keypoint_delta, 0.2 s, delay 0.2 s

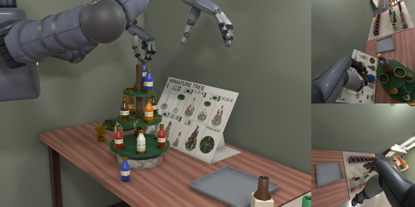R 137 115 1090, 0 100 0, 100 0 -9, 96, tips 15 -12 123, 21 106 124, 4 106 125, -13 107 122, -28 104 102. L -48 235 1546, 0 100 0, -96 0 28, 10, tips 15 -33 124, 25 -57 125, 6 -58 125, -10 -40 59, -21 -39 54. Base. Camera 1409, 0 26 97, 100 0 0

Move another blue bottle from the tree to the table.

R500500501500500500500500501t500500500 L493599574511499501490499500t502489497i498507498m499505498r500499498l500498498 B500500500
